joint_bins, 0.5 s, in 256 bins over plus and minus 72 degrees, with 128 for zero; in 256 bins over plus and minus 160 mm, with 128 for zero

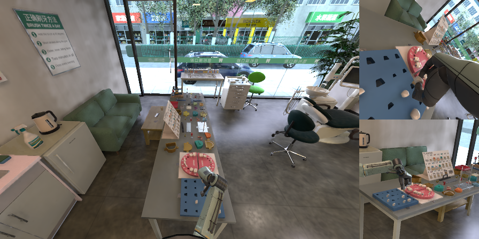R joints 24 5 96 27 -70 -59, 590 -127 65, 14 -15 -98, 87 49 5, 7, tips 22 37 128, 24 72 131, 8 54 76, -13 52 67. Torso joints 819. Base. Head 5 36. Camera 117 8 939, 81 7 -59, 8 -100 0

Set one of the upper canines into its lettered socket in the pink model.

103 129 126 80 145 203 0 128 128 128 128 127 127 128 128 128 128 128 128 128 128 128 128 128 128
